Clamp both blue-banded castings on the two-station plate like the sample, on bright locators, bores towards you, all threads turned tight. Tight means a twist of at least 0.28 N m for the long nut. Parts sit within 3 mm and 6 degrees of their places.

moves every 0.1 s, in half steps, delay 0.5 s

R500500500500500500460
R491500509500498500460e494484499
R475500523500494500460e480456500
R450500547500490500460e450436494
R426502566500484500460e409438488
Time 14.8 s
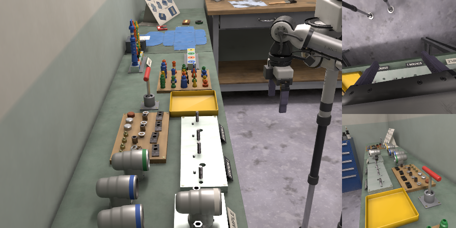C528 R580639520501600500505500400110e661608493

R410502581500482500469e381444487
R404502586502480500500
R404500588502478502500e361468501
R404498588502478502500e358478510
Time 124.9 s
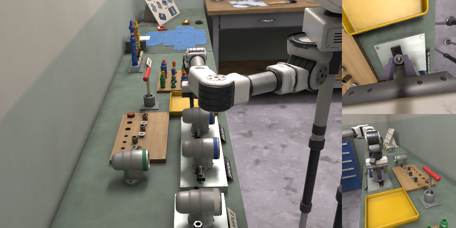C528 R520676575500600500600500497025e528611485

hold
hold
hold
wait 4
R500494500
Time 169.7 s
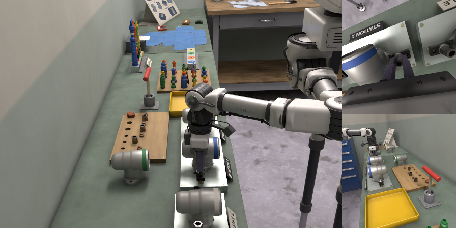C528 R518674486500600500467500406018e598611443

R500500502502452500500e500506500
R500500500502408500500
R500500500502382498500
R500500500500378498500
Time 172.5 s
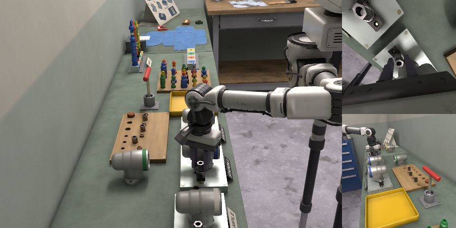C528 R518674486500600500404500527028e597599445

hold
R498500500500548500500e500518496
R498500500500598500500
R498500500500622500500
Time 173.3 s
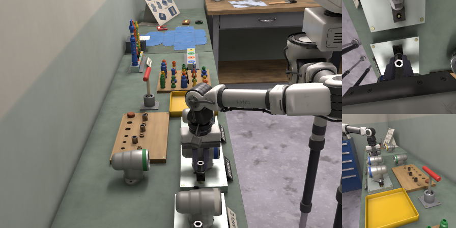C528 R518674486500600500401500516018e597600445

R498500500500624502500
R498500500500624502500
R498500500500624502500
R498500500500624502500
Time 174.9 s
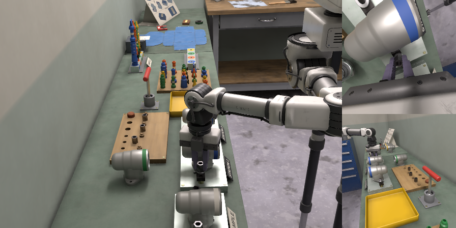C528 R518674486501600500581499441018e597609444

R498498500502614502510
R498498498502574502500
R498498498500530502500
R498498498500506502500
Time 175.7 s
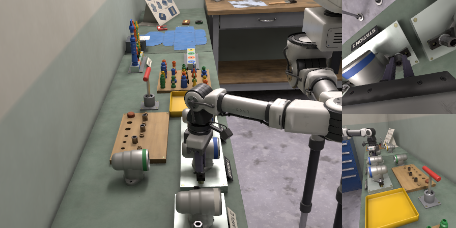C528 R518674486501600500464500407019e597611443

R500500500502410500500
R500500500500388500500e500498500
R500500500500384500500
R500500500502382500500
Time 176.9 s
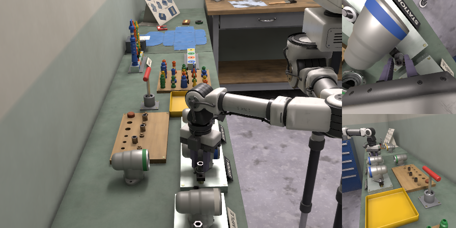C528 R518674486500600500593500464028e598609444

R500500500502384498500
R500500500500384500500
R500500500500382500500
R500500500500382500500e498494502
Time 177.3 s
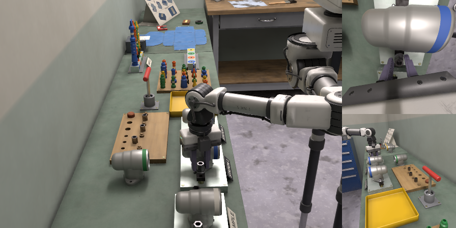C528 R518674486500600500589500545028e598607444

R500500500500382500500
R500500500502382500500
R500500500502390500472
R500500500500428500500
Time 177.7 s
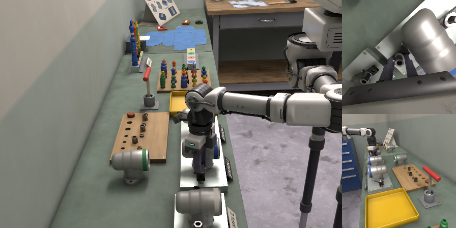C528 R518674486500600500516500599028e598605444

hold
R500500500500496500500
R500500500
hold
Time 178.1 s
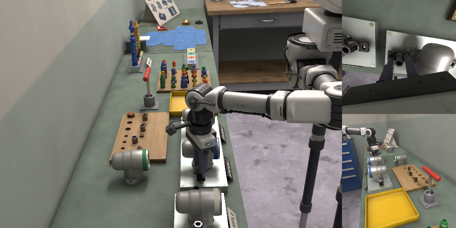C528 R518674486500600500441500581028e598603444

hold
hold
R500500500500544500500
R500500500500588500500
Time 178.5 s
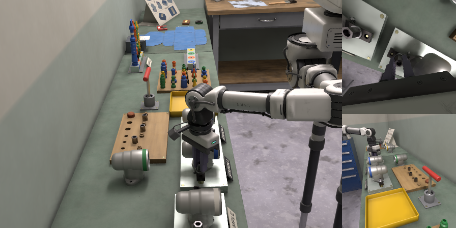C528 R518674486500600500437500578018e597602445

R500500500500608500500
R500500500500610500500
R500500500498610500500
R500500500498610500500
R500500498498610500500e502518496
R500500498498612502500
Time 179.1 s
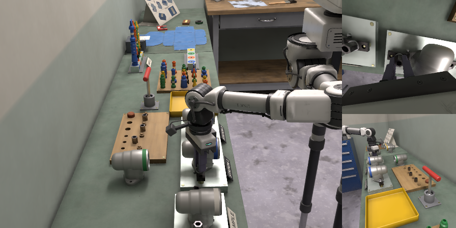C528 R518674486500600500481500598018e598604444

R500500498498612502500
R500500498498610502500
R500500498498610502500
R498500498498610502500
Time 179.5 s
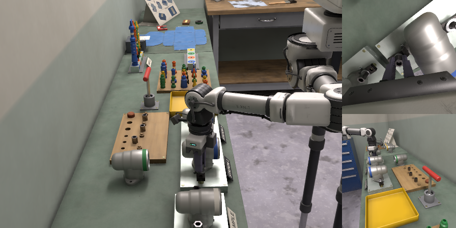C528 R518674486500600500556499583018e597606444

R498500498498610502500
R498500498498610502500
R498500498500612504500
R498500498500610504500
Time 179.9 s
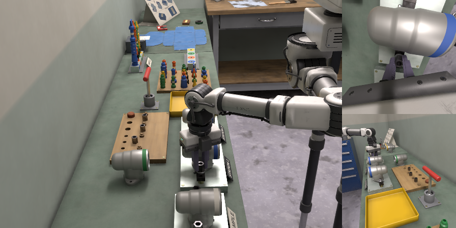C528 R518674486501600500598499518018e597609444

R498500498500602504500
R498500498500592504500
R498500498500580504500
R496500498500568504500
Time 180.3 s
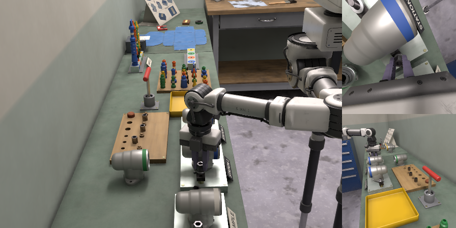C528 R518674486501600500582499443018e597610444

R496500498500556504500
R496500498500546504500
R496500498500528504500
hold
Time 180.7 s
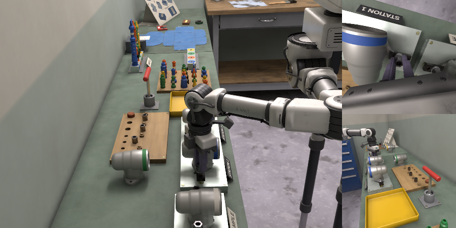C528 R518674486501600500524500403018e597610443

hold
R498500498500510502500
R498500498500516502500
R496500498500514502500
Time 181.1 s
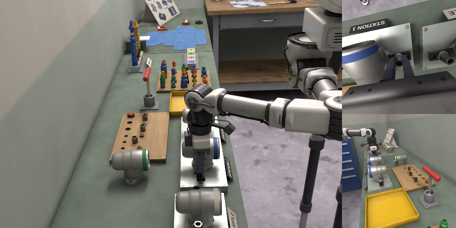C528 R518674486501600500498500400018e597611443

hold
hold
R500500500500500500500
hold
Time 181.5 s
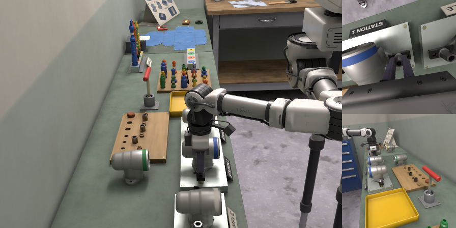C528 R518674486501600500492500400018e597611443

hold
hold
R500500500500500500514
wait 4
R498482500500500502500
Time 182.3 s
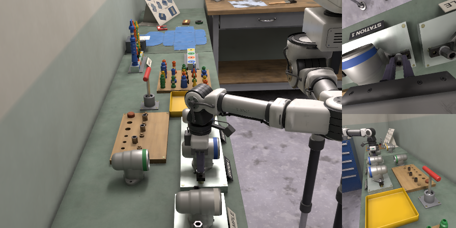C528 R518674486501600500490500401018e597611443

R498456500
R496422504500496502500
R491398511500490500500
R466408534500466500500
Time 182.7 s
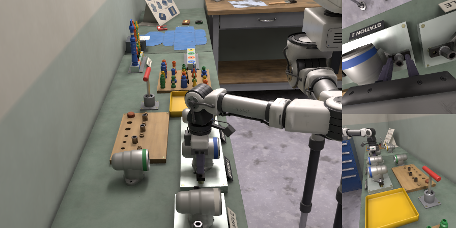C528 R518674486501600500490500401032e597611443

R441442562502436498500
R420480584502414498500
R411506593502406500500
R407518596502402500500
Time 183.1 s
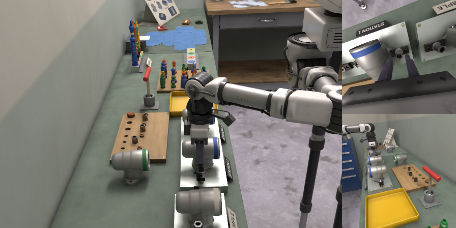C528 R516657488500600500495500400032e597604444

R407520596502400500500
R407520596500400500500
R407520596500400500500
R407526594502400500500
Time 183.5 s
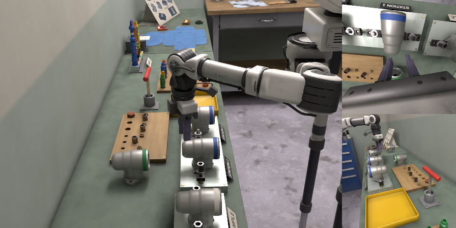C528 R502653502500600500545500411032e577595450

R409532592502402500500
R414546587502408500500
R423560578500418502500
R446566552500442502500
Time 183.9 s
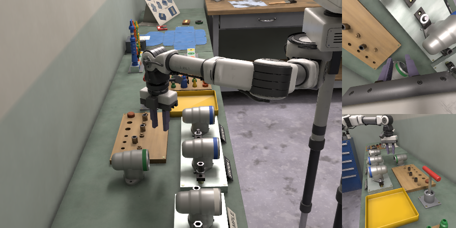C528 R481658524501600500596499470032e552591464

R473560527500470502500
R491540507
hold
hold
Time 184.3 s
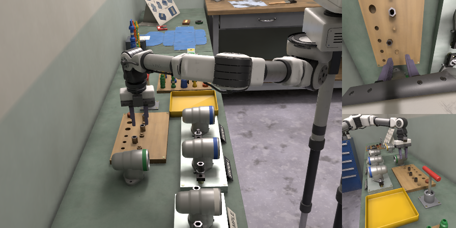C528 R466666540501600500597499526032e534594482

R500500500500500500500
hold
R500516498
R498534498
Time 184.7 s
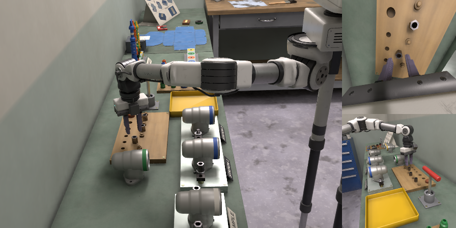C528 R462674544500600500592500539032e530598486

R500544498
R500544500
R500530500
hold
hold
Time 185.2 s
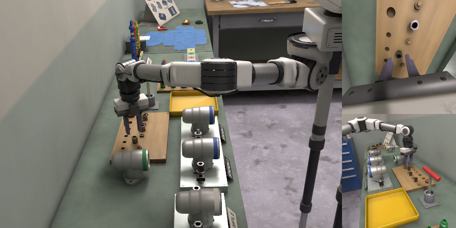C528 R462677543500600500592500539032e530600486

R500500500500498500468
hold
hold
hold
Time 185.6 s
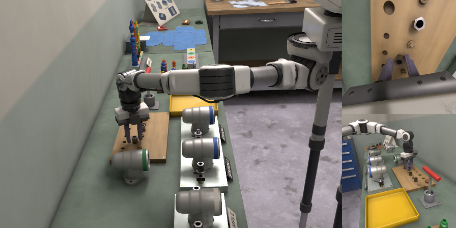C528 R462684543500600500592500539032e529603486

hold
hold
hold
hold
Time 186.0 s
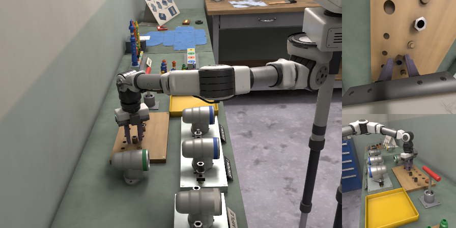C528 R462684543500600500592500539032e529603486

R502478498
R508452497500498500500
R530426487500482500500
R555414478500464500500
R584424465500444498500
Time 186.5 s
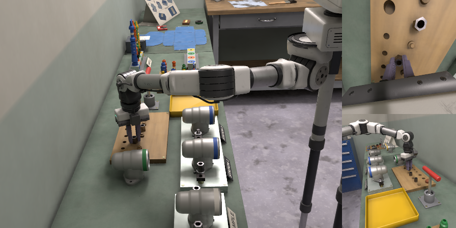C528 R462684543500600500592500539018e529603486

R605442457500430498500e579462426
R618462451500422498500e588488417
R620472449502420498500e594500418
R623480447500418498500e599500427
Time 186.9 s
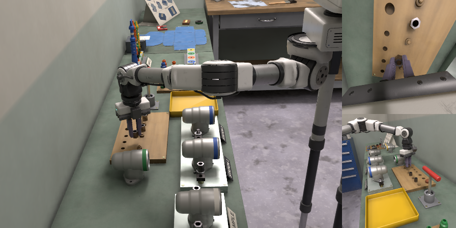C528 R466673542500600500588501547018e534594481

R622490449500418498500e602506433
R618510451500420498500e603504443
R608528456500428498500e595500456
R572542472500452498500e561504473
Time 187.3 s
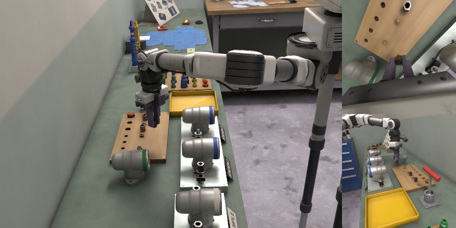C528 R488662533499600500555501583018e552589466

R534546488500478498500
R508532497500492498500
hold
hold
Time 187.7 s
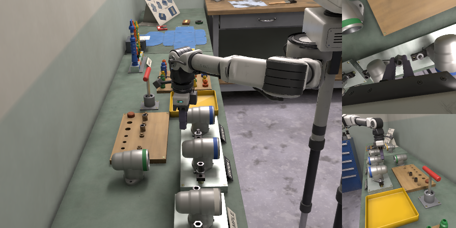C528 R512661523499600500502500600018e573589454

hold
R500506500
R500512500
R500514500
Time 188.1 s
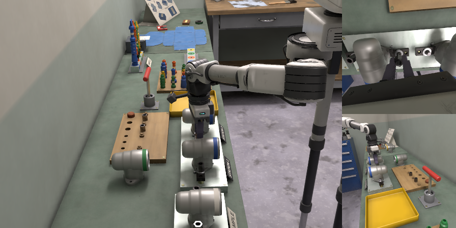C528 R519668520500600500485500599018e575591452

R500512500
R500510500
R500508500
R500506500
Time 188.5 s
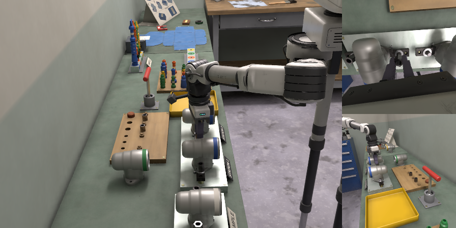C528 R519669520500600500485500599018e575591452

R500506500
hold
hold
R500502498500546500500
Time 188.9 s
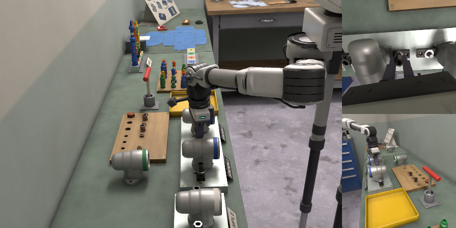C528 R519671520500600500485500599018e575592452

R500502498500590500500
R500502498500612500500
R500502498500614500500
R500502498500616500500
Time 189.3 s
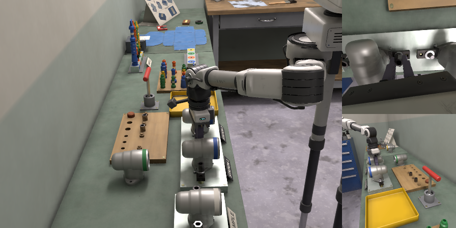C528 R519672520500600500486500599018e574593452

R500502498500616500500
R500502498500616502500
R500502498500616502500
R498502498500616502500
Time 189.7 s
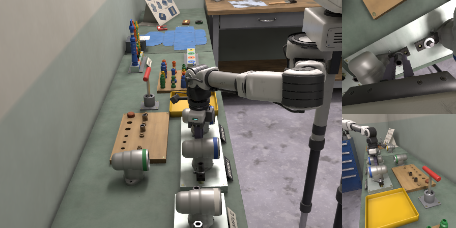C528 R519672520500600500544500590018e574596451

R498500498500614502500
R498500498500614502500
R498500500500616502500
R498500500500616502500
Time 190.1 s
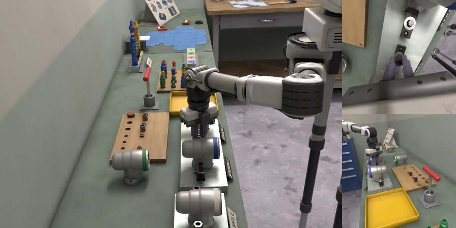C528 R519672520500600500598500519018e574600450

R500500500500614502500
R500500498500614504500
R500500498500614502500
R500500500500614502500
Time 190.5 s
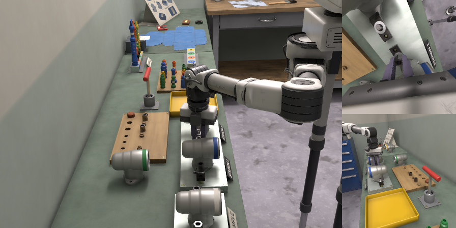C528 R519672520501600500587499451018e574603450

R500500500500614502500
R500500500500616502500
R500500498500608502510
R500500498502570502500
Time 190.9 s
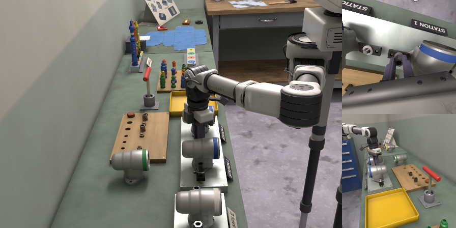C528 R519673520501600500523500403018e574605449

hold
hold
R500500500500492502500
R500500502500452500500
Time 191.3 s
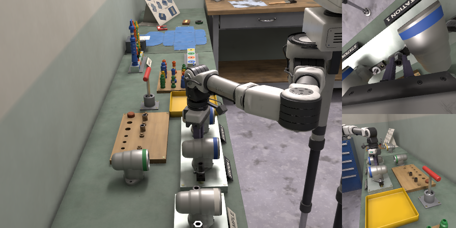C528 R519673520501600500445500416018e573607449

R500500500500406500500
R500500500502382500500e502496500
R500500500502378500500
R500500500502378498500
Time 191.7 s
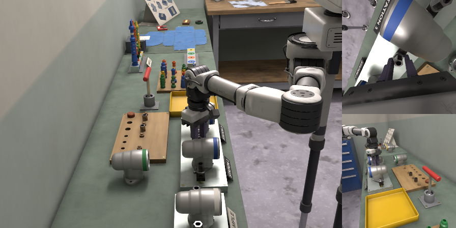C528 R519673520500600500430500428028e574608449

R500500500500378498500
R500500500500378498500
R500500500500376500500
R500500500500376500500
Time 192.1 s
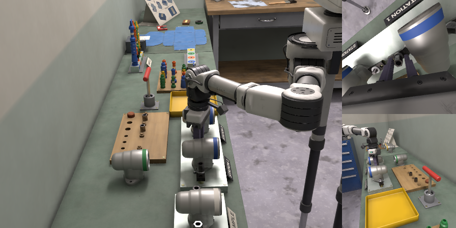C528 R519673520500600500486500401028e574607449

R500502500502378500500
R500500500502378500500e502492502
R500500500502378498500
R500500500500378498500
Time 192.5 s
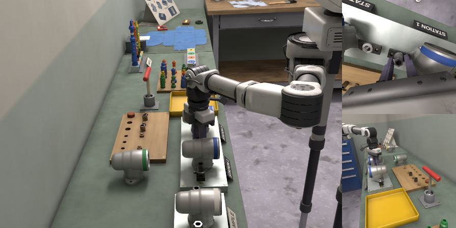C528 R519673520500600500567500426028e574603449

R500500500500378500500
R500500500500378500500
R500500500502376500500
R500500500500376500500e500486504
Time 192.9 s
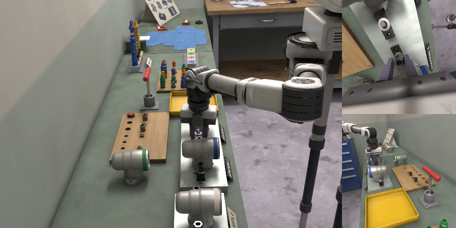C528 R519673520500600500599500515028e574601450

R500500500500378498500
R500500502502378498500
R500500500502378500500
R502500500500378500500
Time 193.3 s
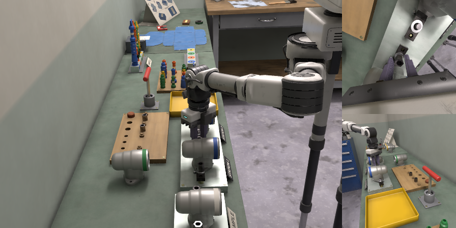C528 R519673520500600500552500585028e574596451

R500500500500378498500
R500500500500376498500e497484506
R500500500500384500472e501516494
R500500500500426500500
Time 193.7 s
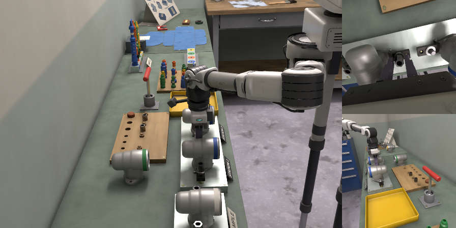C528 R519673520500600501468499595028e575592452

R500500500500470500500
hold
hold
hold
